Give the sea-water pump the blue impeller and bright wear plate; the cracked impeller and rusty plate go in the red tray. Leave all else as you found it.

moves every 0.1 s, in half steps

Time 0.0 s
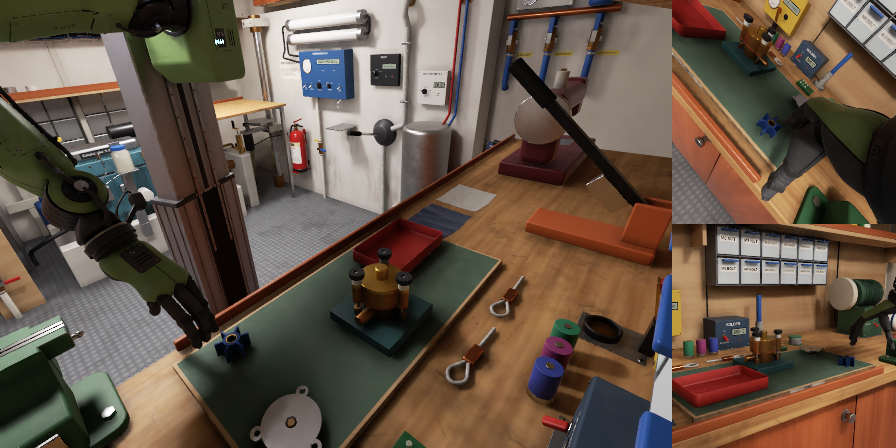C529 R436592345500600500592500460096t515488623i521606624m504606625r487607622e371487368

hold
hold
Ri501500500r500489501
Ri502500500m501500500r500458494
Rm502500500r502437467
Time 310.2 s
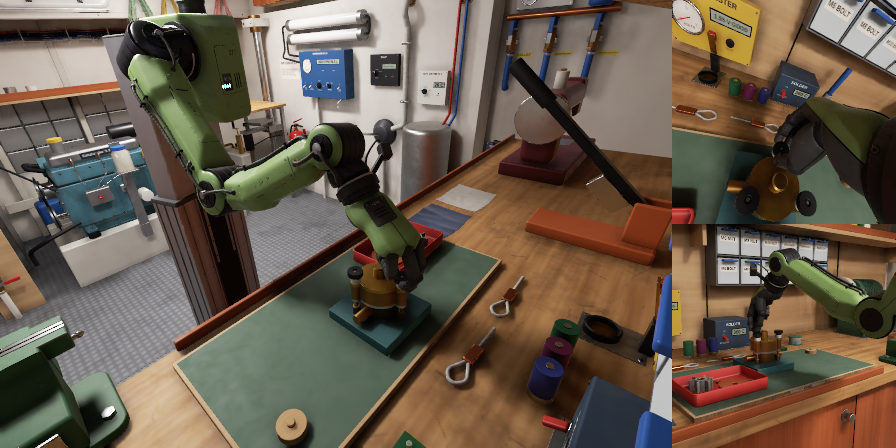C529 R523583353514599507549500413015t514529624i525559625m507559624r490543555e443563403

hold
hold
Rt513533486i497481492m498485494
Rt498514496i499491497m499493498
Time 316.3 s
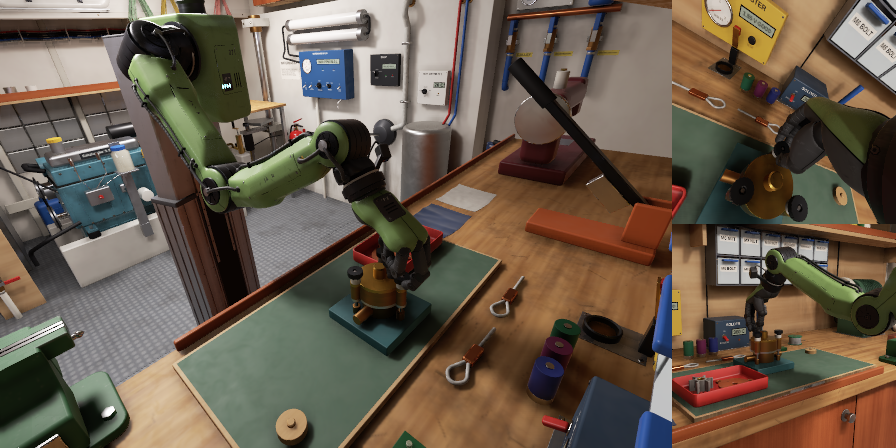C529 R523582354504600503562500421014t511531624i524559625m508561625r490543556e446562403

R503500500505516491500t515536483
R503500500505514491500
R501500499505514491500
R501500499505516491500t517536483i496485493m497482492
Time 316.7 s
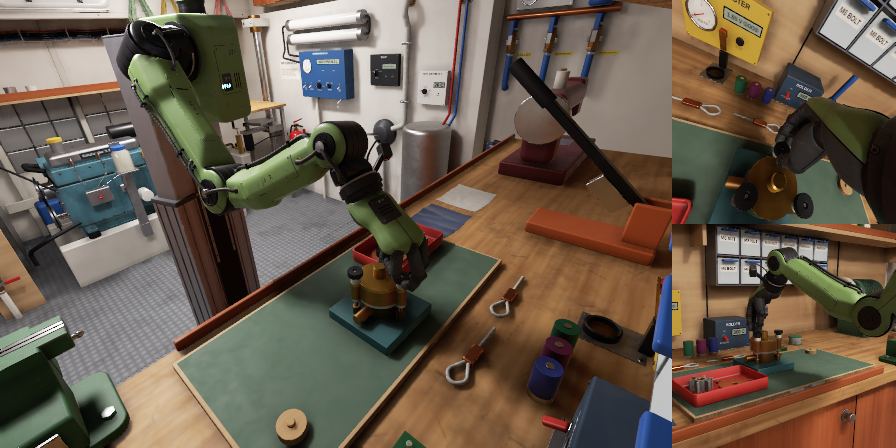C529 R523582353510599506554500416014t510531624i524559625m508561625r490543556e444563403

R503500500505514491500
hold
R501500499503504497500t518536482m501484492
hold
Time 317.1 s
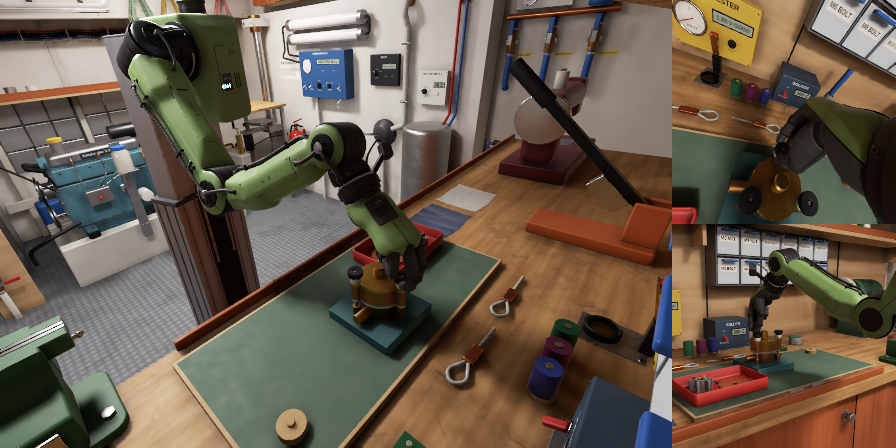C529 R523582354514599508549500413014t513530624i522560625m505560625r490543556e444563403

hold
R501500501500500500500
hold
hold
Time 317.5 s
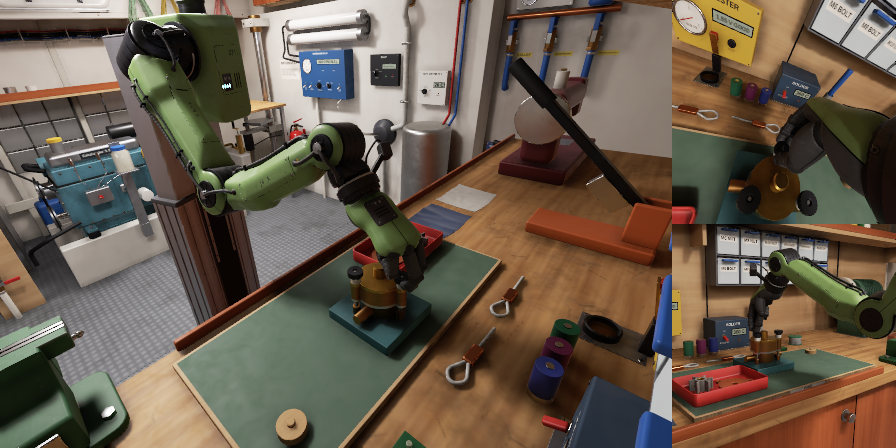C529 R523583354514599507549500413015t515530624i522560625m507561625r490543556e444563403

R503500500
Rt512531486i499485494m498485493
Rt505514496i499494498m499494498
Rt500499500i499501500m501500500
Rt500498500i499502500m501502500
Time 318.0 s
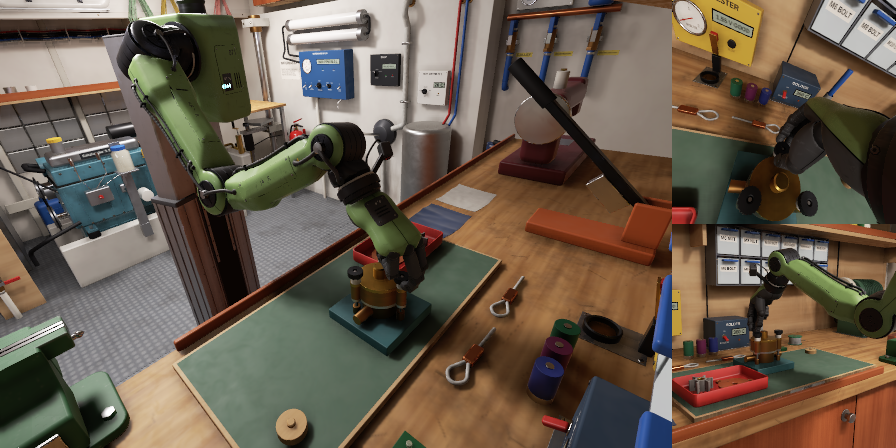C529 R523582353514599507549500413019t513528624i523561625m507562625r490543556e444563403

Rt501498500i499504500m501503500
Rt502498500i500504500m500504500
Rt502496500i500505500m499505500r500499504
Rt501497500i501503500r500499505
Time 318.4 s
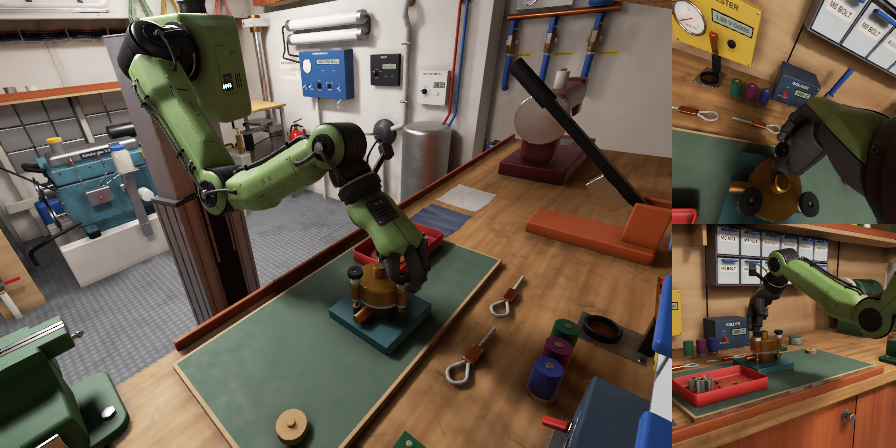C529 R524583354514599507549500413027t515524624i522566625m507567625r490542558e444563403

Rt500499500i501502500r500499505
R500500500495488509500t500501500r500499505
R500498500487470520500r500499505
R501498501480456525500r500499504
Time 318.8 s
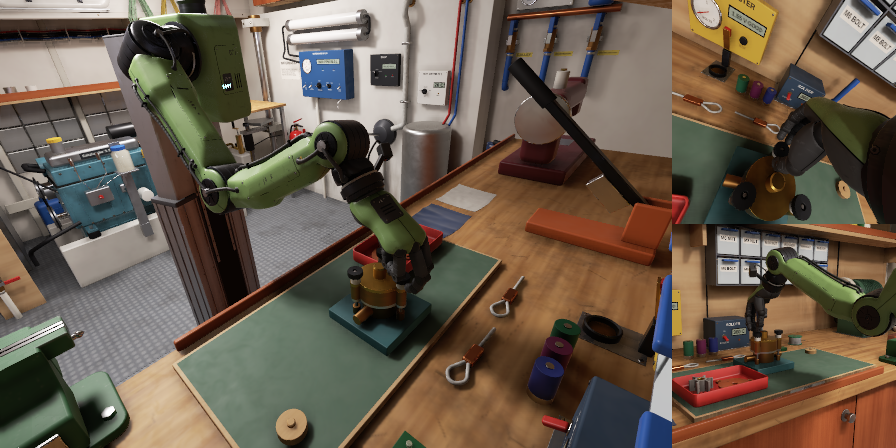C529 R523582353504600503561500421028t515525624i523568625m507568625r490541565e445562403

R504500504477450525500
R506500505476448524500i500501500
R503500506473448521500
R502502507473450518500
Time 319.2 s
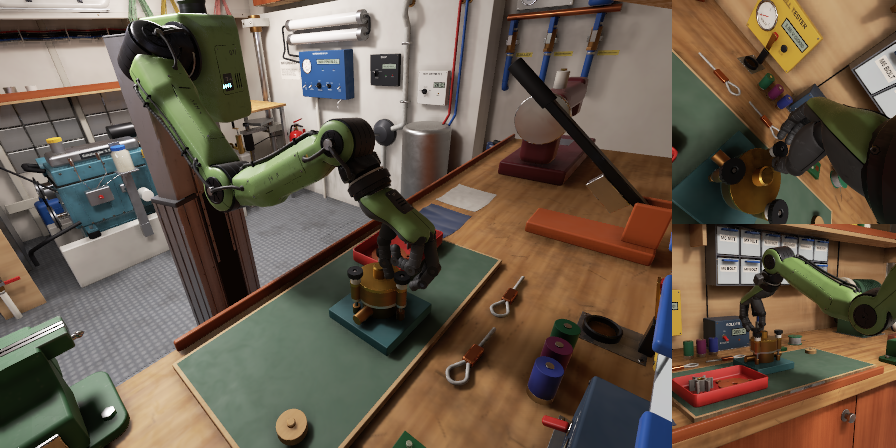C529 R523583353490598483586500448029t515525624i523568625m507568625r490540566e447562404

R500502508472454515500
R502500507481468509500
R500502503490486505500
hold
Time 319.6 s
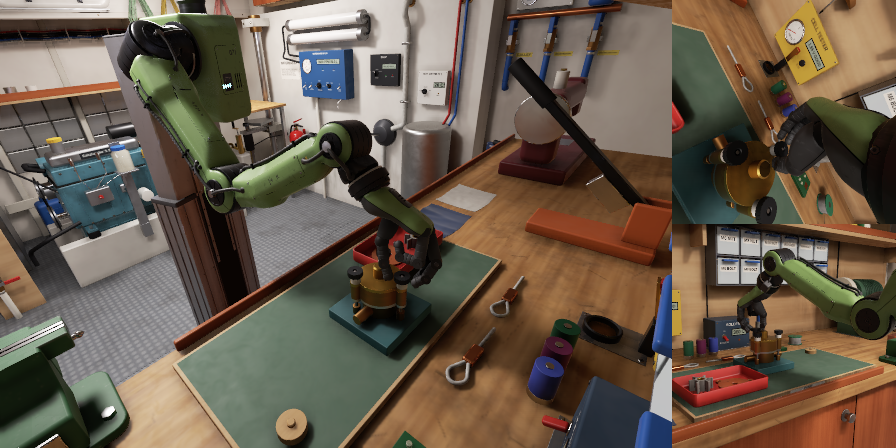C529 R523583354489595469594500466029t515525624i523568625m507568625r490540566e446563406

hold
Rt500502500i500499500m500498500
Rt500505500i500497500m500496500
hold
Rt500504500i500497500m500496500
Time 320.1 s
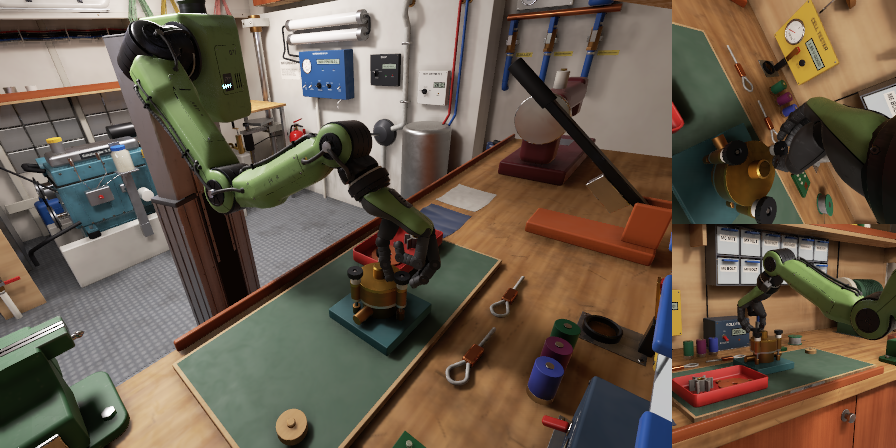C529 R523583354489595469594500465023t515528624i523566625m507565625r490540566e446563406

Rt500499500i500497500m500496500
Ri500497501m500496501
Ri500497501m500496501
Ri500495500m500495500
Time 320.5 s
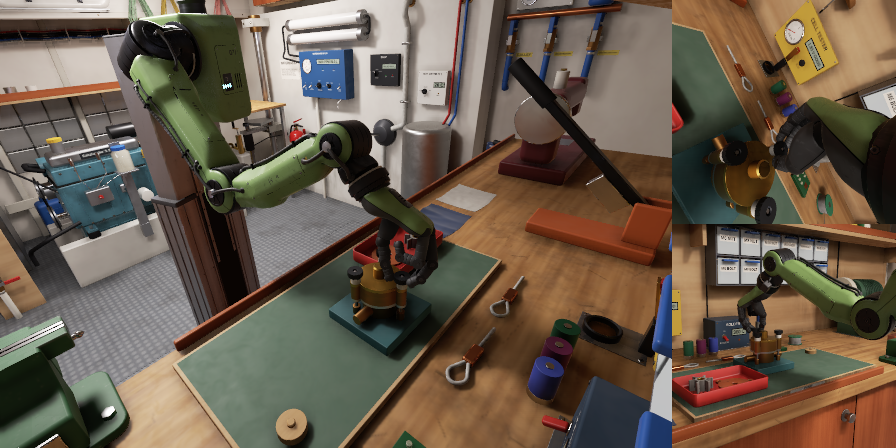C529 R524583354489595469594500465020t515526624i523562626m507560626r490540566e446563406

Ri500493499m500500499
R499500501t501506499i500496499m499496498
Rt502520494i498491496m499490495r500500498
Rt503532488i497485494m499484493r500500497
Rt503526491i498487495m499487494r500500497
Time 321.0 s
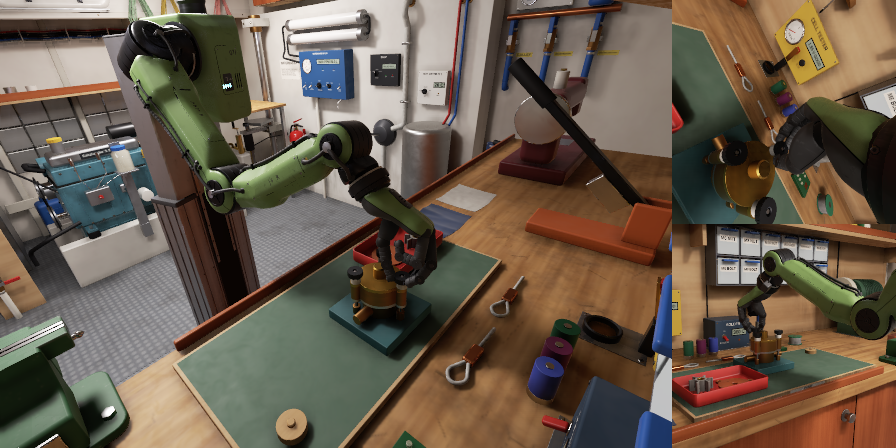C529 R523583354489595470594500465015t515529624i524560625m506558625r490540563e446563406

R500498503504504498500r500500497
R500498503507510498500r500500497
R501496501508512497500t504526491i497486495m500487494r500500497
R500496500510514495500t505530488i497485494m500485492r500500497
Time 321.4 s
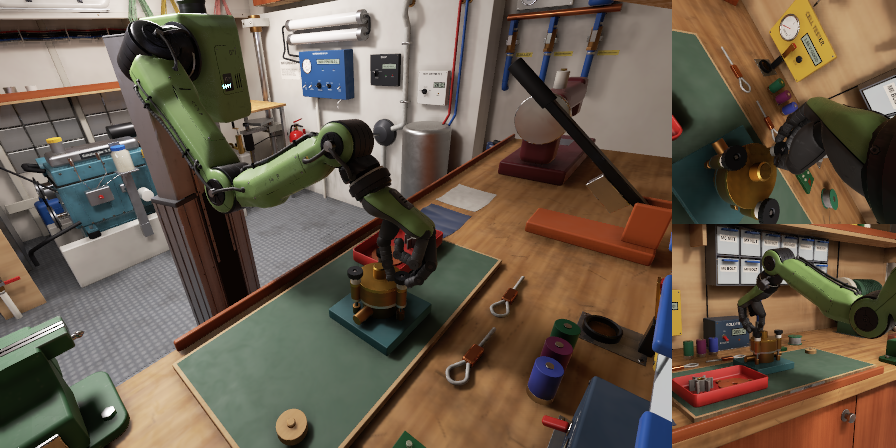C529 R524583354489596475591500459015t513529624i524559625m506559625r490540560e446563406

R500498500510514495500t506533486i497484494m500484492r500501497
R500498500508514497500t507535485i496483493m499483491
R499498501507514495500i496484493r500501498
R499498501508514494500r500501499
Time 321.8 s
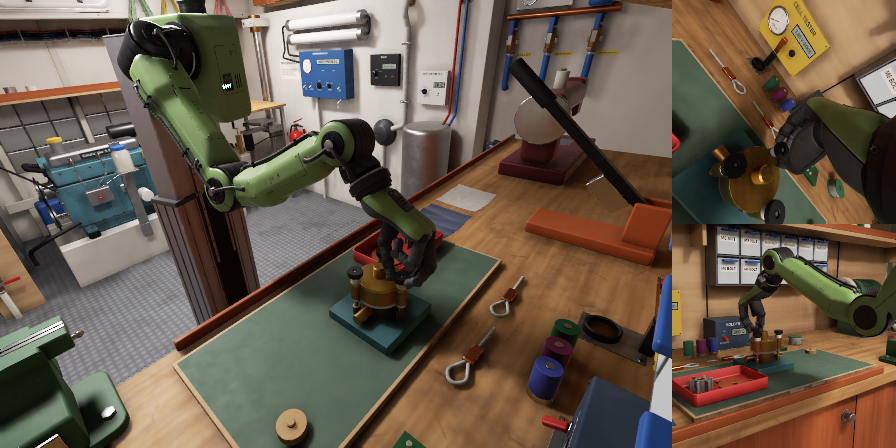C529 R524583354490598481587500451015t511529624i524559625m505559625r490542557e447562405

R499496499508516494500
R499496499510516495500t510535485r500501499
R499496499510516495500
R501496501508514494500
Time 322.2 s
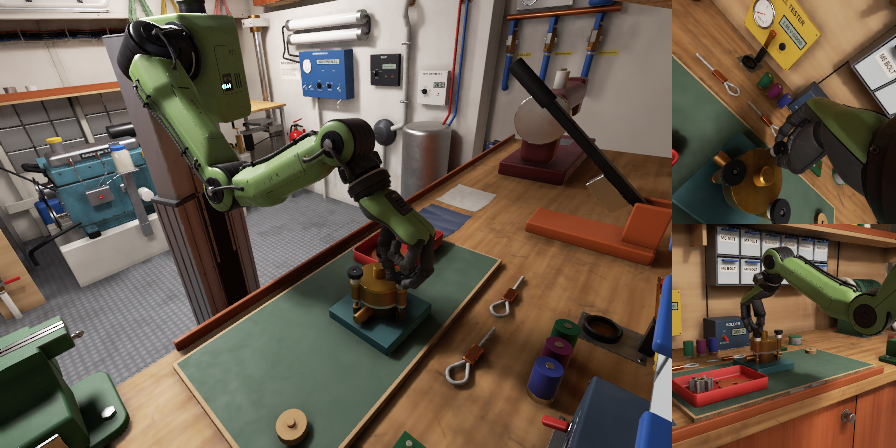C529 R523583353492599489581500441013t512530624i525559625m505557625r490543556e447561404

R501496501508514494500i496482492
R501496501508514494500
R501496501505512494500
Rt512534484
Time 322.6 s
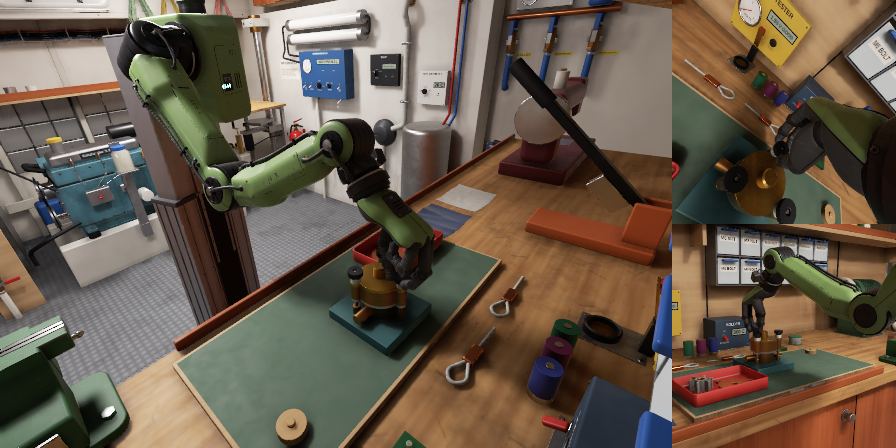C529 R523583353495600494576500435013t510530624i525559625m505557624r490543556e447561404

hold
R501496501500500500500
R503496503
R504496504503506497500
R506496505505512494500t513534485i495481492
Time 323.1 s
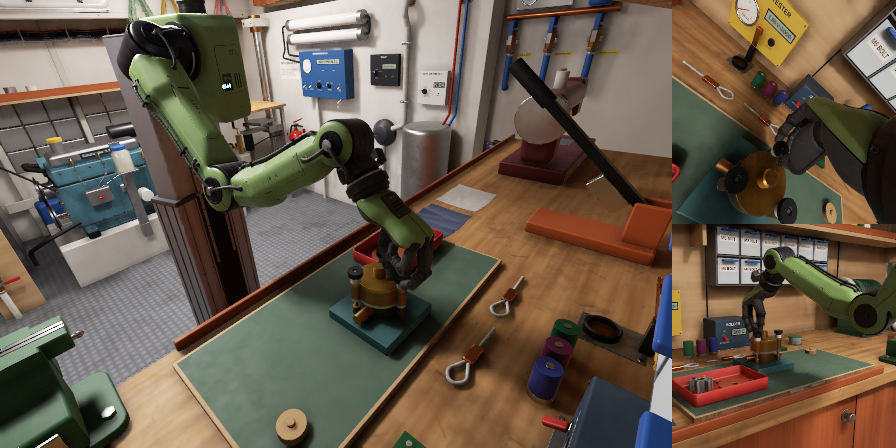C529 R523583353496600495574500433012t510531623i525559625m505557625r490543556e447561404

R504496504507514493500
R504496504507514493500
R504496504507516493500t515534484m501485492
R503496503508516491500
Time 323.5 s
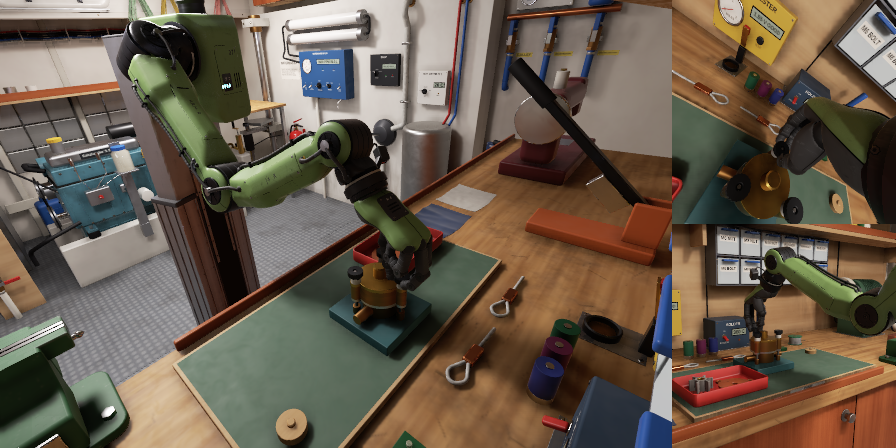C529 R523583353500600500567500426013t509530623i523559625m507558625r490543556e446561403

R503498503508516491500
R505498507507516493500t517535484
R506498508507514493500
R505498507505514491500
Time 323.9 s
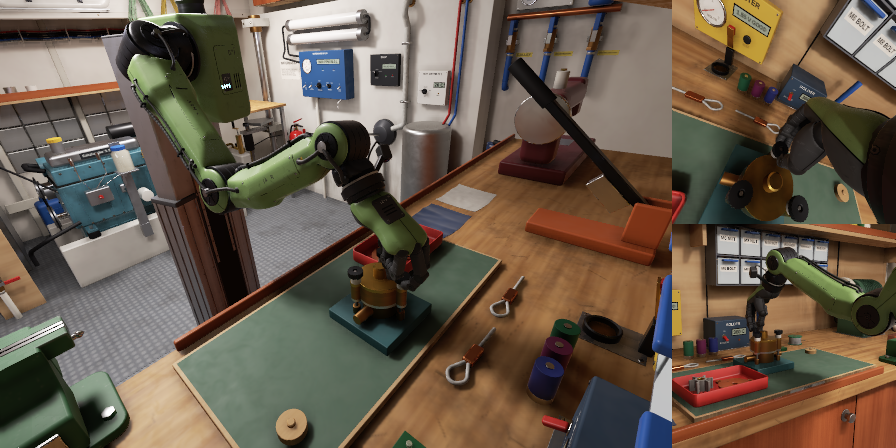C529 R523583353505600504560500420014t509530623i523559625m509558625r490543556e445562403

R505498507507514490500
R505498507507516490500t519535483
R506498505507514490500
R507498507505514491500t521536483m496484492
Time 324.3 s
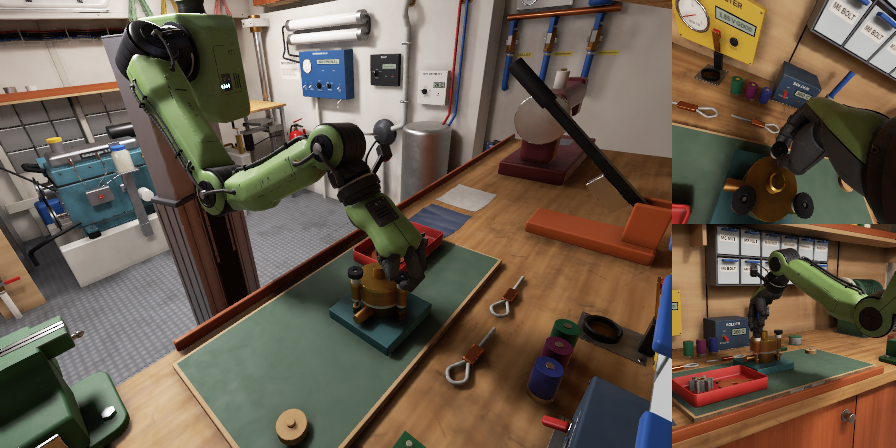C529 R523583353512599507551500414013t509530623i523559625m509558624r490543556e444563403

R507498507504510493500
hold
hold
hold
R503500503500500500500
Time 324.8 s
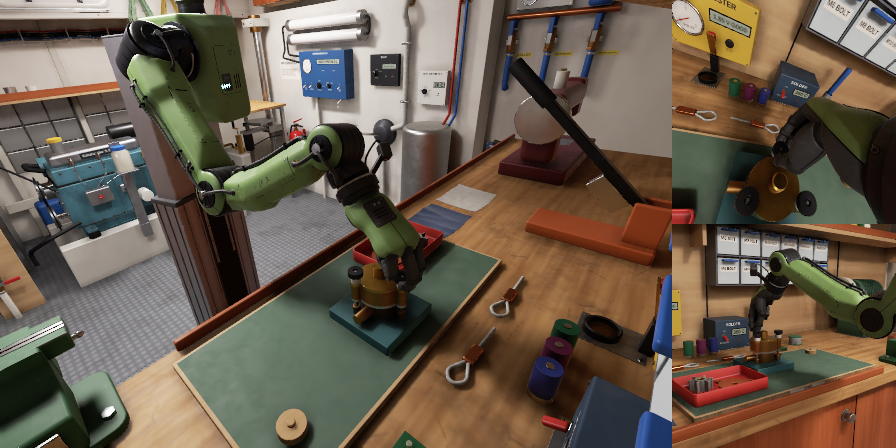C529 R523583353514599508548500413015t515529624i522560625m506558625r490543556e443563403

hold
hold
hold
Rt514534484i498481491m499485493
R507500504t507517495i499491497m499493497
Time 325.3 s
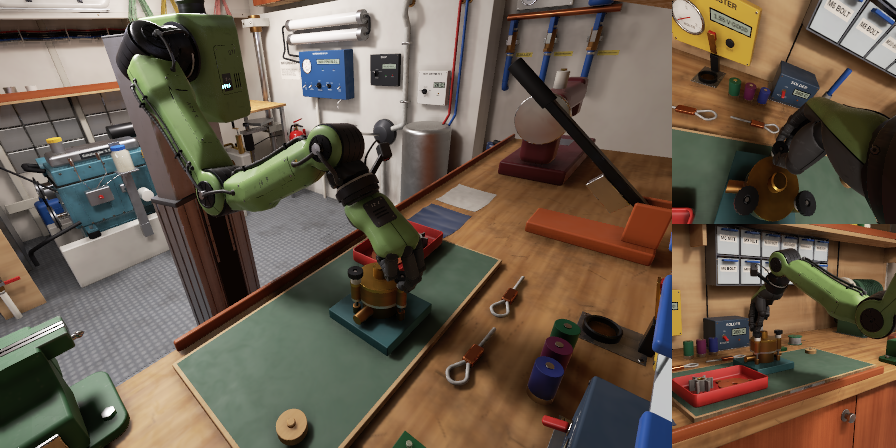C529 R523583353514599507549499413015t516529624i522560625m506558625r490543556e443563403

R509498505501502499500t499500500i499500500m499500500
R509498505t500499500i500502500m500501500
Rt501498500i500503500m501502500
Rt502498500i500504500m501503500
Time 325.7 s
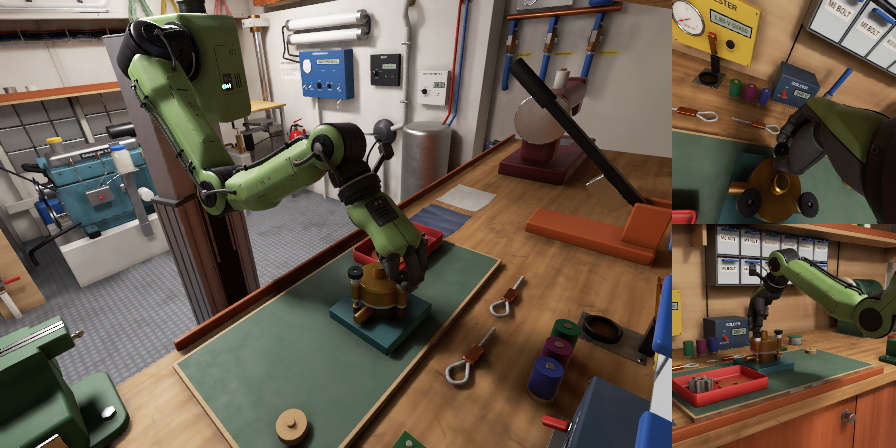C529 R524583353514599508548500412021t514526624i522562625m506561625r490543556e444563403

Rt502496499i500506500m500507499r500499503
Rt501497500i501505500m500508500r500498506
Rt500500501r500497506
R500484500t499502500i501501500m500501500r500499506
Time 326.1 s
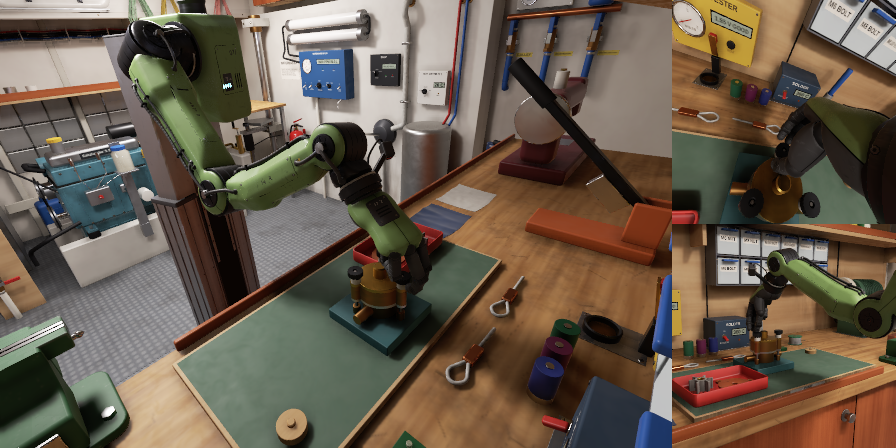C529 R524582354515599508548500412031t516523624i523568626m507569625r490540561e444563403

R500462500r500500504
R486454503497498503500t500501500r500500503
R464466510495496509500
R444484514494494513500r500500501
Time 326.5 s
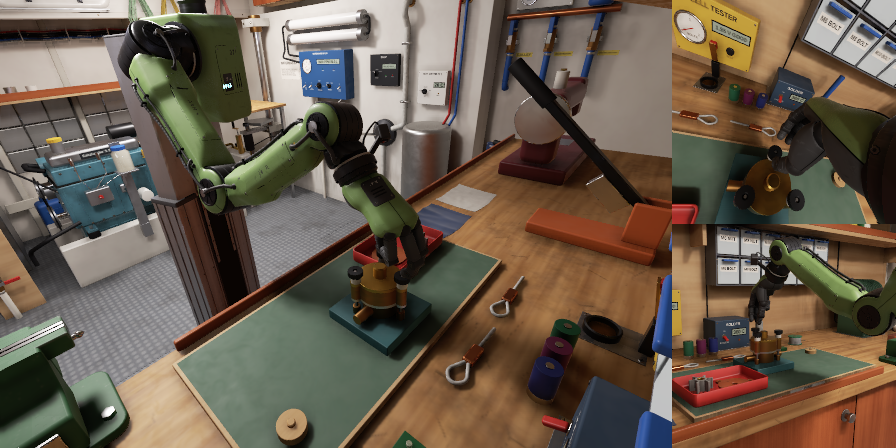C529 R521575354512599506549499413029t515525624i523568625m507569625r490540565e444562402

R431500516492492515500
R434508516492492515500
R447508514494492513500
R465504509496494510500
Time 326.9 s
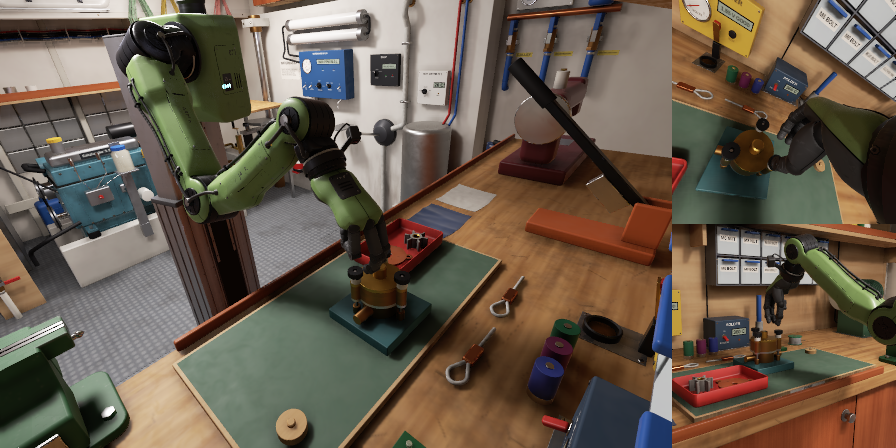C529 R507575357503600501554499416029t515525625i523568625m507569625r490540566e435567402

hold
hold
hold
hold
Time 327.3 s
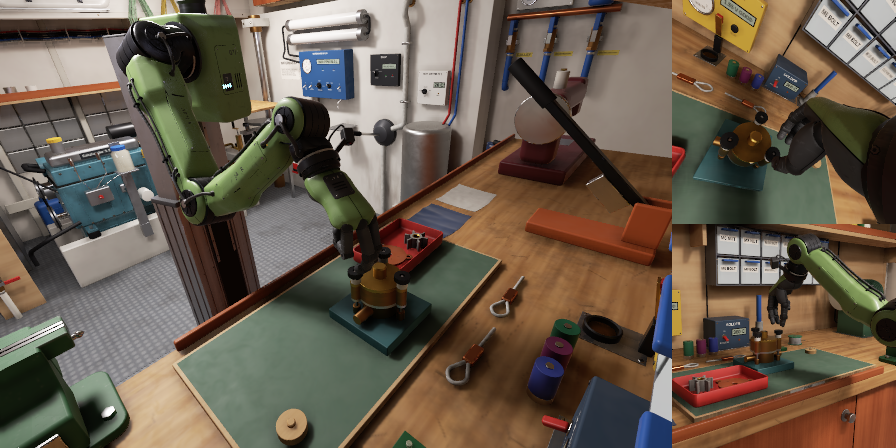C529 R505576358500600500555500416029t515525625i523568625m507569625r490540566e434567401

R500502500500498500500
R501504501494488503500
R502506504488478508500
R502504504485472511500
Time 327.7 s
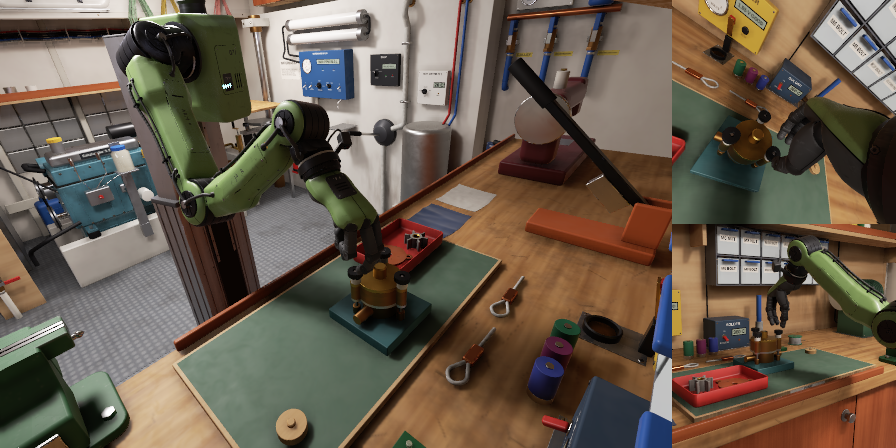C529 R505577358497600494564498423029t515525625i523568625m507569625r490540566e433568402

R503504506485470513500
R504506504485468513500
R504508504487470515500
R503510506487470515500
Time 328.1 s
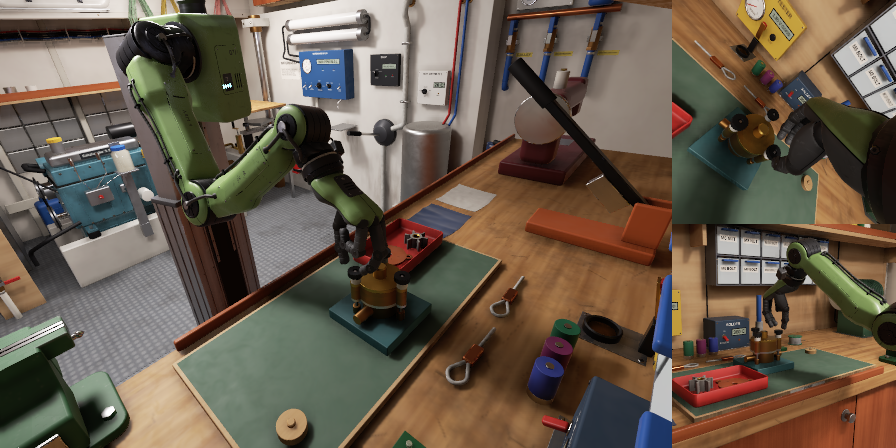C529 R506578358489598483579498439029t515525625i523568625m507569625r490540566e433569404

R503512506487470515500
R502520504486472512500
R502526504489478509500
R500520503493486505500
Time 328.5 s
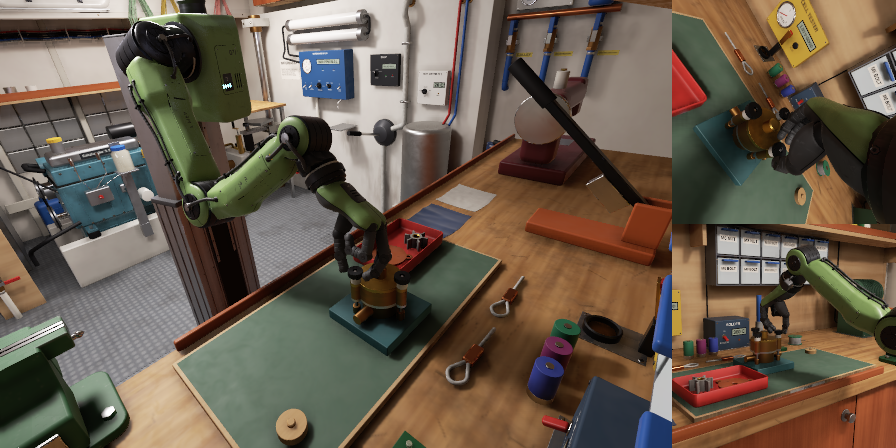C529 R506582358486595472589500455029t515525625i523568625m507569625r490540566e432571406

hold
hold
hold
Rt500505500i500495500m500496500
hold
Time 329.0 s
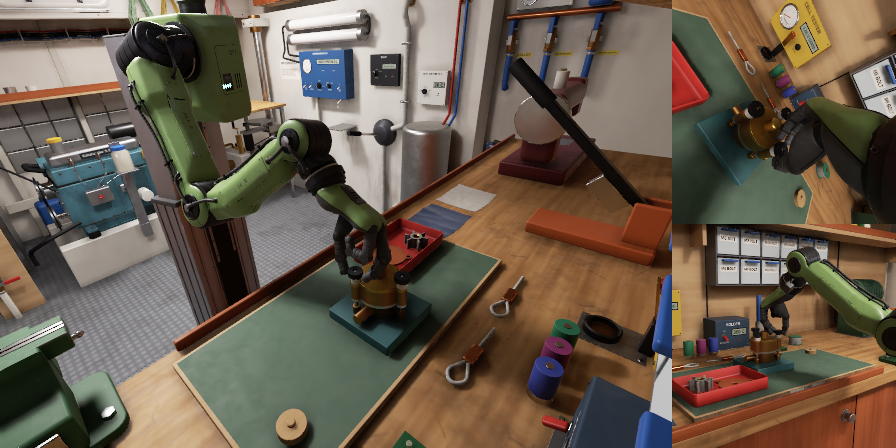C529 R506582358486595471590500456025t515527625i523566626m507566625r490540566e432572406

R500500500t500502500i500495500m500496500
Rt500500499i500494500m500496501
Ri500495500m500496501
Ri500494500m500495500
